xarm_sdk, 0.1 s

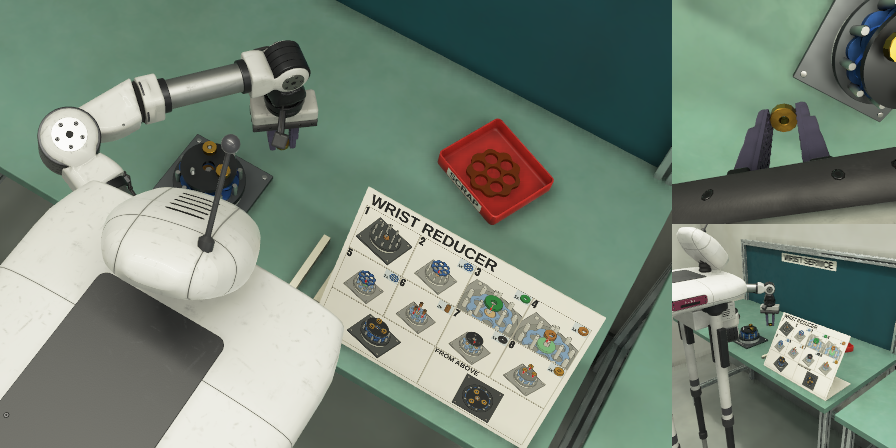R 639 130 116, 0 0 -100, -64 77 -1, 24. Base. Camera -302 -385 1791, 44 18 -88, 50 -86 7
arm.set_servo_cartesian([639.0, 129.8, 116.0, -179.7, 0.0, -140.2])
arm.set_gripper_position(187)
base.move(0.0, 0.0, 0.0)

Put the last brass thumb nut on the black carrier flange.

arm.set_servo_cartesian([602.3, 160.7, 125.5, -179.9, 0.0, -112.2])
arm.set_gripper_position(0)
base.move(-0.2, 0.1, 0.0)
